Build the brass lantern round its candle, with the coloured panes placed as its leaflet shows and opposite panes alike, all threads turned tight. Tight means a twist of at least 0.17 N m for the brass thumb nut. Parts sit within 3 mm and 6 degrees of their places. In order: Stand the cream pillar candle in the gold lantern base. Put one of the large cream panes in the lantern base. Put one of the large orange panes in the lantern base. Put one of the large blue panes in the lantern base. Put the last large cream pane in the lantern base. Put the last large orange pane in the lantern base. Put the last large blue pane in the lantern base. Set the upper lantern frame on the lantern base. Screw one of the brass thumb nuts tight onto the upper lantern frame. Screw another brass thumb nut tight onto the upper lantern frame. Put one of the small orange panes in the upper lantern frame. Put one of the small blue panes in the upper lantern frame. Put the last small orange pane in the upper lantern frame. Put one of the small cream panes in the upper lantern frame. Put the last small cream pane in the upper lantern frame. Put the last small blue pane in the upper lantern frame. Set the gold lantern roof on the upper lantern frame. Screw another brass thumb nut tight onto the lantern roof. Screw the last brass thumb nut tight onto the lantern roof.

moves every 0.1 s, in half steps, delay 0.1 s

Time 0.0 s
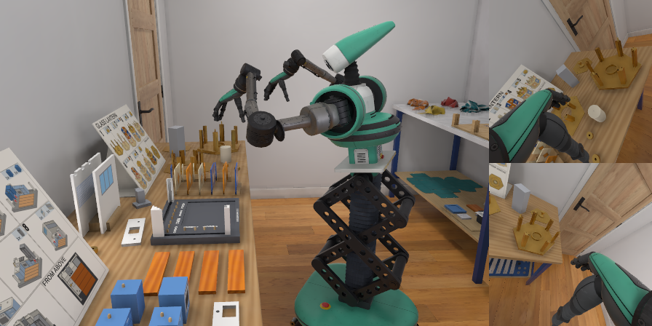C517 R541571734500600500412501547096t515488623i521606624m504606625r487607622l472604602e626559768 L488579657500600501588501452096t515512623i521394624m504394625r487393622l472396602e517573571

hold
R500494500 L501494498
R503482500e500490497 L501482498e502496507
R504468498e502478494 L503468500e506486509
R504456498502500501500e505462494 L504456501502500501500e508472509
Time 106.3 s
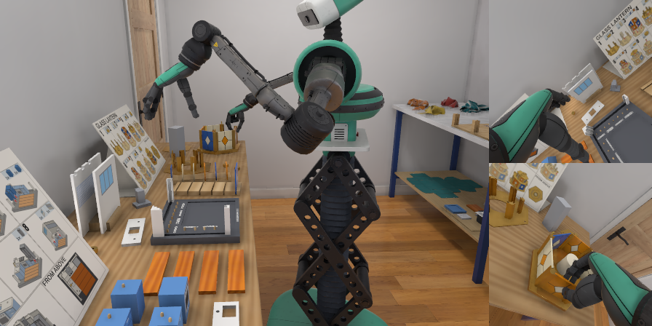C517 R489607722493600501401493510014t515532624i524560625m506561626r490538561l478541553e596531717 L458546501500600500600500493096t515512623i521394624m504394625r487393622l472396602e541551471

Rl501498503
Rl501499503
Rr500501501
Rt500499500r500501501l500500502
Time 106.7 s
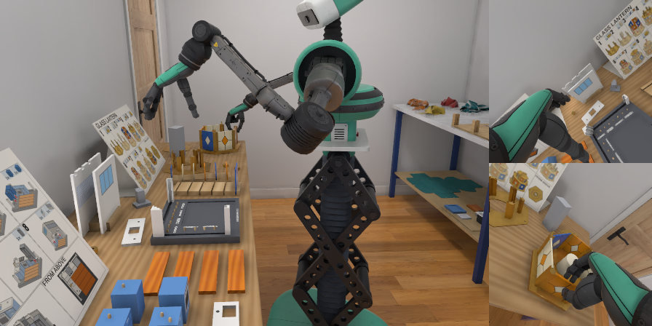C517 R489607722493600501401493510016t515531624i524563625m506562626r490539565l479539558e596531717 L458546501500600500600500493096t515512623i521394624m504394625r487393622l472396602e541551471

Rr500501501
R500490500l500500501
R500472500
R500456500
R501446498
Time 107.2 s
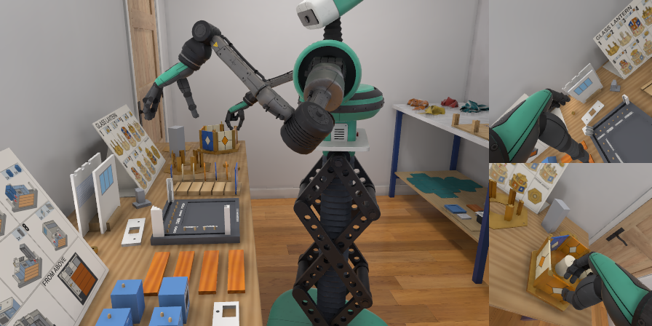C517 R489603722493600501401493510017t515530624i524563625m506562626r490540566l479539559e597530717 L458546501500600500600500493096t515512623i521394624m504394625r487393622l472396602e541551471

R502430491500494500500
R502414481500486500500
R502424457500472500500
R505456426500454497500
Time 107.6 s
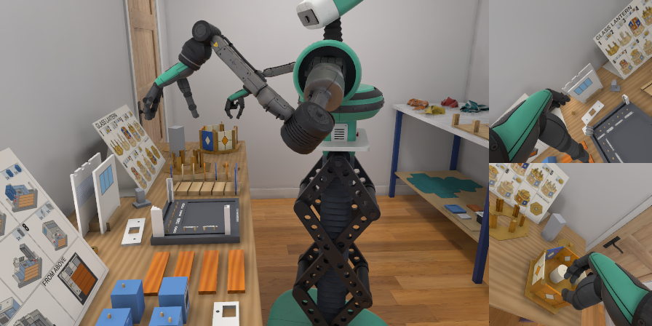C517 R489588719492600501400492503017t515530624i524563625m506562626r490540566l479539559e600525716 L458546501500600500600500493096t515512623i521394624m504394625r487393622l472396602e541551471

R504484408500442497500
R503498402500438497500
R503502402500438497500
R504502401498438499500
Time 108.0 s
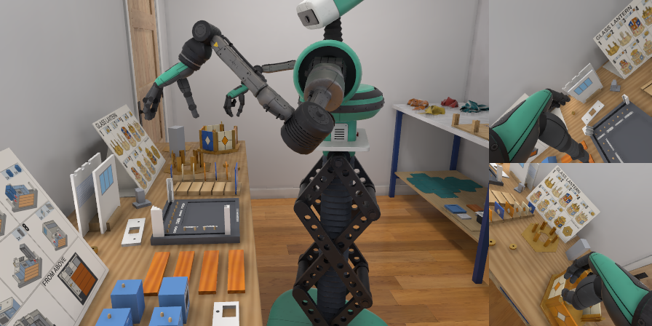C517 R490584699494600498408494461017t515530624i524563625m506562626r490540566l479539560e598526717 L458546501500600500600500493096t515512623i521394624m504394625r487393622l472396602e541551471

R497502403500438500500
R487504408501438498500e436548499
R477504410500438497500
R471500408501438498500
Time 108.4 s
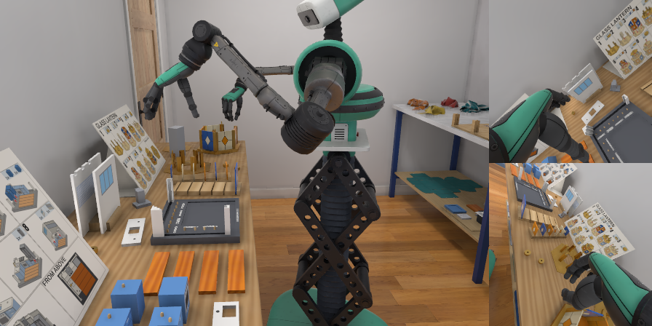C517 R489584679496600497435495424017t515530624i524563625m506562626r490540566l479539560e589534717 L458546501500600500600500493096t515512623i521394624m504394625r487393622l472396602e541551471

R475502404501438498500
R480500400501438498500
R485502396501440498500
R490500393500440500500
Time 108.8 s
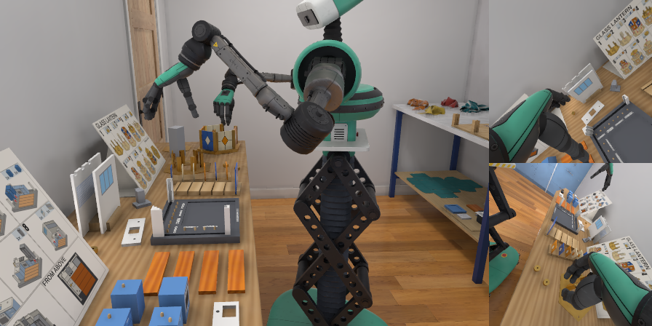C517 R484585658499600496477496403017t515530624i524563625m506562626r490540566l479539560e568546712 L458546501500600500600500493096t515512623i521394624m504394625r487393622l472396602e541551471

R496500395502438501500
R501500398502438501500e413510443
R507502400503440500500
R512502404503440500500
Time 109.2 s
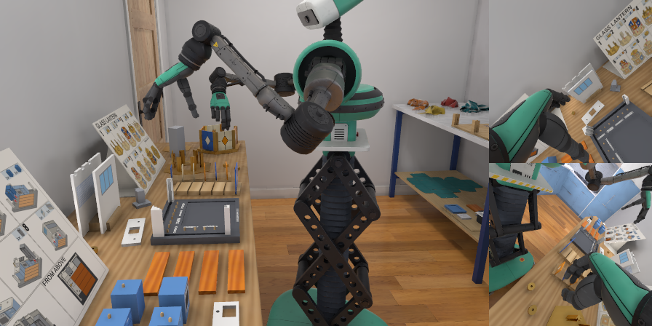C517 R483585635500600497523497403017t515530624i524563625m506562626r490540566l479539560e548551701 L458546501500600500600500493096t515512623i521394624m504394625r487393622l472396602e541551471

R516502405500440500500
R521500406500440500500
R523500405502438501500
R523500405502438501500
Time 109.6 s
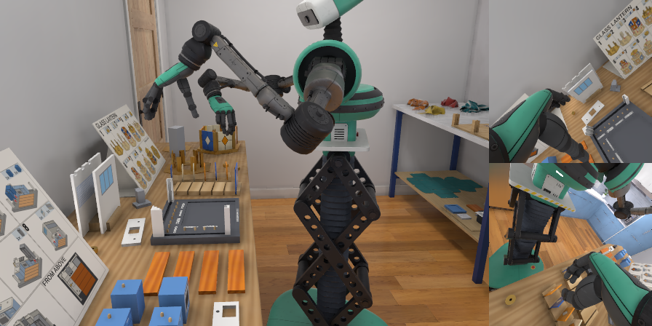C517 R487585615501600498564498423017t515530624i524563625m506562626r490540566l479539560e533552685 L458546501500600500600500493096t515512623i521394624m504394625r487393622l472396602e541551471

R521500401502440501500e446482405
R518500396502440501500e449460402
R518502396499438502500e454442398
R524506398499438502500e465438394
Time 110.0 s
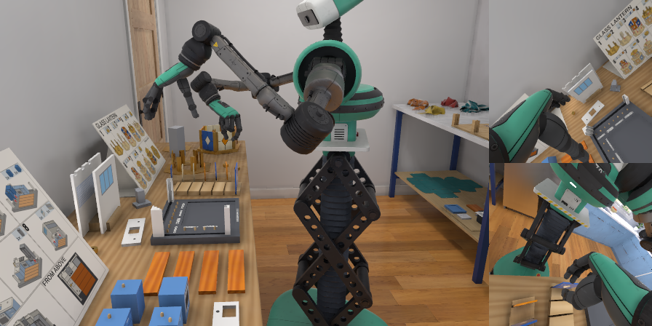C517 R491585593501600500592499460017t515530624i524563625m506562626r490540566l479539560e521547665 L458546501500600500600500493096t515512623i521394624m504394625r487393622l472396602e541551471

R525522414500448503500e479452402
R520552440500464503500e493488425
R513562470499480502500e500516453
R506554489498492499500e506522479
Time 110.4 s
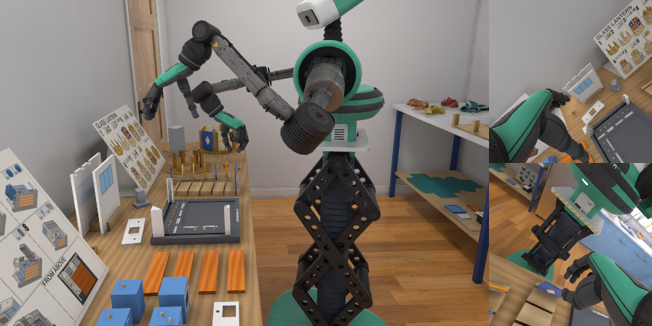C517 R496593577500600501600500494017t515530624i524563625m506562626r490540566l479539560e515539644 L458546500500600500600500493096t515512623i521394624m504394625r487393622l472396602e541551471

R501536498
R499516502499500502500
hold
hold
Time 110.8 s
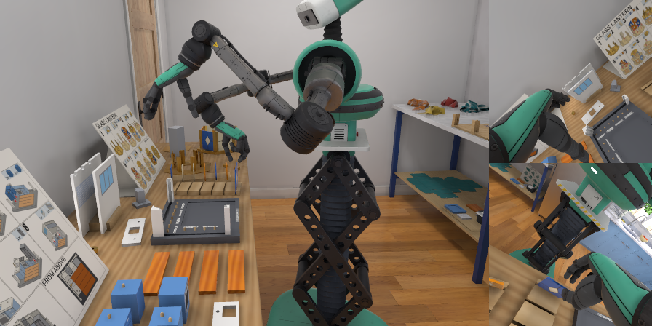C517 R496600576500600500600500496017t515530624i524563625m506562626r490540566l479539560e516542641 L458546501500600500600500493096t515512623i521394624m504394625r487393622l472396602e541551471

hold
hold
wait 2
R502518501
R502538501
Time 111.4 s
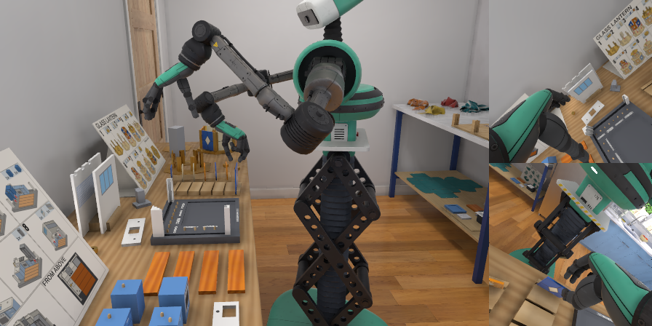C517 R496599576500600500600500495017t515530624i524563625m506562626r490540566l479539560e516542641 L458546501500600500600500493096t515512623i521394624m504394625r487393622l472396602e541551471

R502544501
R502540501
R502526501
hold
